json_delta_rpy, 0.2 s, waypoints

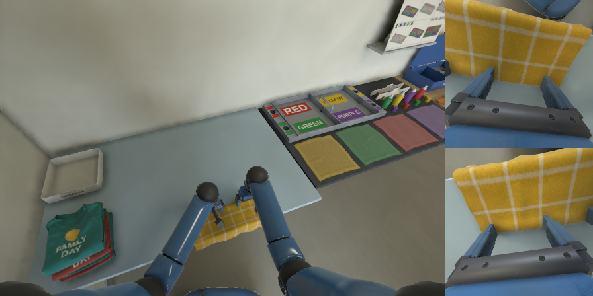R 511 -115 40, 8 4 -100, -35 94 0, 93. L 448 57 39, 8 4 -100, -34 94 0, 94. Base. Head 0 50. Camera 107 0 879, 64 0 -77, 0 -100 0

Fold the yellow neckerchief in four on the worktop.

{"right": {"position": {"x": 0.2, "y": 0.0, "z": -4.4}, "rotation": {"roll": 0.0, "pitch": -0.1, "yaw": 0.0}}, "left": {"position": {"x": 0.1, "y": 0.0, "z": -4.1}, "rotation": {"roll": 0.0, "pitch": 0.0, "yaw": -0.1}}, "base": {"forward": 0.1, "left": 0.2, "turn_left": 0.0}, "head": {"pan": 0.0, "tilt": 0.1}}
